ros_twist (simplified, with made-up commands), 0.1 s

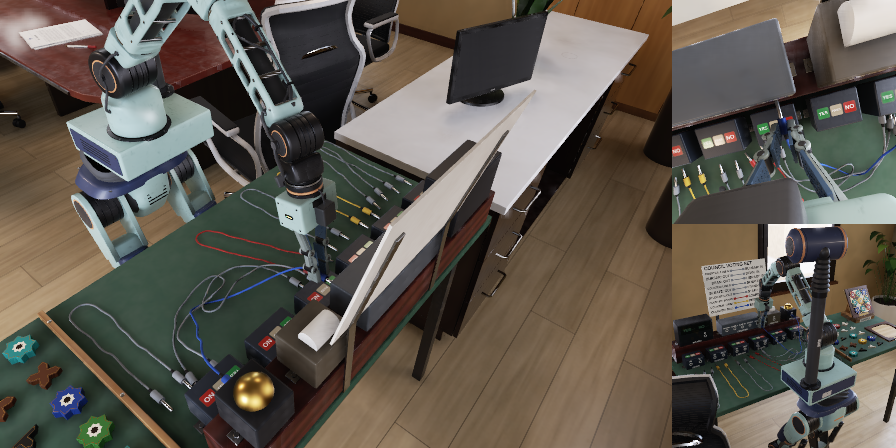R 627 -45 148, 17 0 -99, -1 -100 0, 12. Base. Camera 1016 -535 833, -43 60 -67, 79 61 3

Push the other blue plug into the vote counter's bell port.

twist: {linear: {x: 0.084, y: -0.002, z: -0.001}, angular: {x: 0.00, y: 0.00, z: 0.00}}
gripper: {position: 0.000}
cmd_vel: {linear: {x: 0.000, y: 0.000}, angular: {z: 0.00}}
